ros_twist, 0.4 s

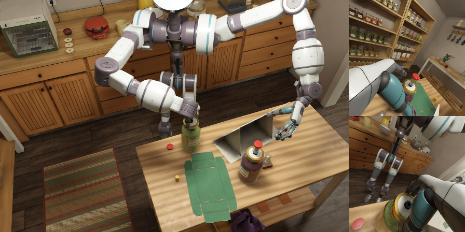R 467 163 230, 1 0 -100, -98 22 -1, 80, tips 20 8 153, 34 108 155, 8 108 154. L 516 589 332, 18 -79 -58, -97 -24 2, 119, tips 21 14 152, 30 -130 154, 6 -130 154. Base. Camera 1492 272 1417, -66 -13 -74, -17 98 -2

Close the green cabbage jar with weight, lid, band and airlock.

right_twist: {linear: {x: -0.002, y: -0.001, z: -0.001}, angular: {x: 0.01, y: -0.01, z: -0.54}}
right_gripper: {position: 0.065}
right_thumb: {thumb_x: 0.000, thumb_y: 0.000, thumb_z: 0.000}
right_index: {index_x: 0.000, index_y: 0.000, index_z: 0.000}
right_middle: {middle_x: 0.000, middle_y: 0.000, middle_z: 0.000}
left_twist: {linear: {x: 0.000, y: 0.000, z: 0.000}, angular: {x: 0.00, y: 0.00, z: 0.00}}
left_gripper: {position: 0.119}
left_thumb: {thumb_x: 0.000, thumb_y: 0.000, thumb_z: 0.000}
left_index: {index_x: 0.000, index_y: 0.000, index_z: 0.000}
left_middle: {middle_x: 0.000, middle_y: 0.000, middle_z: 0.000}
cmd_vel: {linear: {x: 0.000, y: 0.000}, angular: {z: 0.000}}
